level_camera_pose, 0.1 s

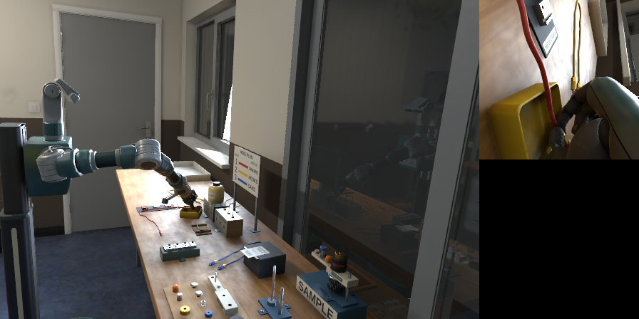R -201 620 1676, 52 81 27, -39 -5 92, 0, tips 20 39 106, 19 55 109, 6 44 67, -10 42 59, -21 40 54. Base. Camera 653, 1 20 98, 100 -5 0
R450655669552581527461495592000t500500500i500500500m500500500r500500500l500500500 B500500500

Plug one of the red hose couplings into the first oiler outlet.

R450655669549582528457495590000t498506497i501493496m500501498r500501498l500501499
